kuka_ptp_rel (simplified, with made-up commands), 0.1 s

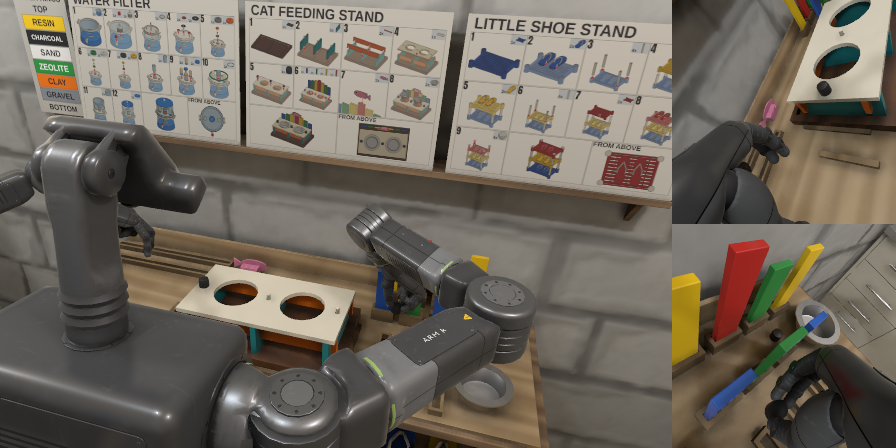R joints 99 43 -90 95 63 -101 121, 567 -267 875, 5 17 -98, 34 -93 -14, 13, tips 15 33 123, 24 61 125, 6 62 125, -10 41 57, -22 41 51. L joints 104 78 -84 110 105 -65 -15, 460 313 950, 0 0 -100, -69 72 0, 70, tips 15 -4 125, 23 -89 126, 6 -90 126, -10 -40 66, -22 -39 60. Torso joints 200. Base. Camera -284 -342 1510, 86 22 -47, 26 -96 3

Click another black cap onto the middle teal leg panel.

R: PTP_REL {A1 0.56, A2 -0.08, A3 0.31, A4 1.43, A5 -0.05, A6 0.33, A7 -2.60}
R: GRIP(0.0)
L: GRIP(70.3)
